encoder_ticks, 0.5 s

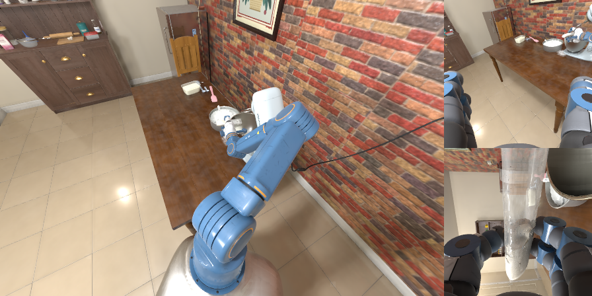R joints 122 52 49 117 148 64 -29, 182 -721 243, 49 -86 -11, -2 11 -99, 24, tips 0 -22 116, 16 25 118, -15 24 117. L joints -1 25 -15 100 67 78 -43, 499 91 495, 14 -97 -20, -99 -12 -12, 115, tips 0 72 116, 15 -71 117, -15 -71 117. Torso joints 255. Camera 3 -74 826, 19 -62 -76, -95 -30 0
3437,2638,2606,3382,3737,2778,1723,24,0,-22,116,16,25,118,-15,24,117,2040,2331,1882,3181,2812,2939,1563,115,0,72,116,15,-71,117,-15,-71,117,255

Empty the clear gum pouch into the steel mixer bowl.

3438,2593,2572,3367,3688,2774,2023,9,0,-19,114,15,21,116,-15,21,117,2040,2330,1882,3181,2812,2939,1563,115,0,72,116,15,-71,117,-15,-71,117,255
